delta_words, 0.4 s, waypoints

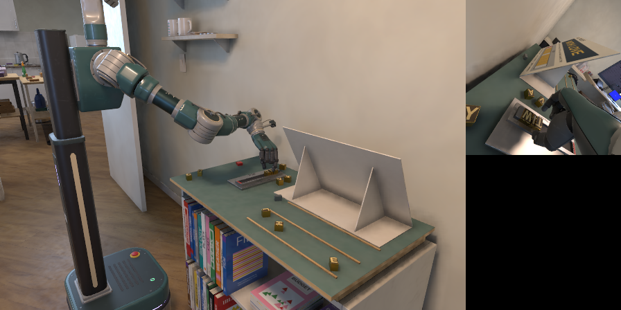R 144 466 1211, 1 99 -16, 52 -14 -84, 27, tips 15 17 124, 15 76 125, 6 44 74, -10 40 65, -21 39 59. Base. Camera 569, 0 32 95, 100 1 0

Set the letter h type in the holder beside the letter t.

R left 20 up 38 near 38 tipaway 6 ccw 13 tipright 4 open 1t500500500i500499500m500500500r500500500l500500499
